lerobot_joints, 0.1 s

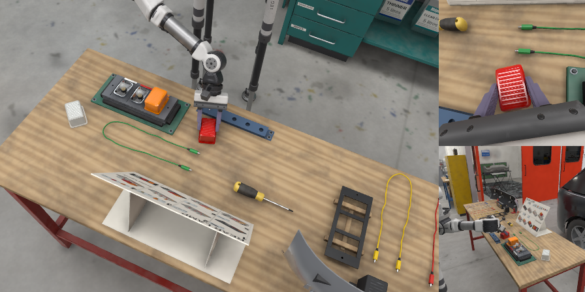R joints 60 97 -105 126 -130 58 73, 751 26 41, 58 8 -81, 15 -99 0, 51. Torso joints 671. Base. Camera 1458 122 1106, -52 -4 -86, -20 98 8
{"j1.pos": 60.1, "j2.pos": 96.5, "j3.pos": -105.2, "j4.pos": 126.4, "j5.pos": -129.7, "j6.pos": 58.4, "j7.pos": 72.6, "grip.pos": 47, "t1.pos": 671.3, "forward.pos": 0.0, "left.pos": 0.0, "turn_left.pos": 0.0}

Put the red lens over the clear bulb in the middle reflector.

{"j1.pos": 60.5, "j2.pos": 97.4, "j3.pos": -104.1, "j4.pos": 126.8, "j5.pos": -128.3, "j6.pos": 58.6, "j7.pos": 72.2, "grip.pos": 44, "t1.pos": 671.4, "forward.pos": 0.0, "left.pos": 0.0, "turn_left.pos": 0.0}
